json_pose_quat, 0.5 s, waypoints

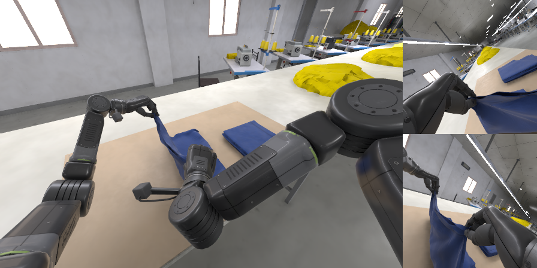R 399 101 261, 57 23 -79, 82 -5 57, 0, tips 18 48 123, 23 61 126, 6 43 124, -12 47 122, -28 49 109. L 655 333 257, 45 -36 -82, -65 50 -57, 0, tips 16 -39 125, 22 -51 126, 3 -46 125, -12 -47 122, -28 -49 109. Base. Head 10 36. Camera 93 17 610, 78 14 -61, 17 -98 0
{"right": {"position": [0.399, 0.101, 0.261], "rotation": [0.131, 0.660, 0.678, 0.296], "gripper": 0.000, "thumb": [0.018, 0.048, 0.123], "index": [0.023, 0.061, 0.126], "middle": [0.006, 0.043, 0.124], "ring": [-0.012, 0.047, 0.122], "little": [-0.028, 0.049, 0.109]}, "left": {"position": [0.655, 0.333, 0.257], "rotation": [0.127, -0.418, 0.857, -0.274], "gripper": 0.000, "thumb": [0.016, -0.039, 0.125], "index": [0.022, -0.051, 0.126], "middle": [0.003, -0.046, 0.125], "ring": [-0.012, -0.047, 0.122], "little": [-0.028, -0.049, 0.109]}, "base": [0.000, 0.000, 0.000], "head": [0.174, 0.627]}

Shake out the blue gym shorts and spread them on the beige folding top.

{"right": {"position": [0.400, 0.099, 0.260], "rotation": [0.130, 0.660, 0.678, 0.296], "thumb": [0.019, 0.074, 0.108], "index": [0.020, 0.041, 0.118], "middle": [0.005, 0.038, 0.121], "little": [-0.028, 0.050, 0.109]}, "left": {"position": [0.656, 0.331, 0.257], "rotation": [0.126, -0.417, 0.858, -0.272], "thumb": [0.019, -0.072, 0.108], "index": [0.018, -0.031, 0.116], "middle": [0.005, -0.039, 0.120], "little": [-0.028, -0.050, 0.109]}, "base": [-0.009, 0.010, 0.000]}
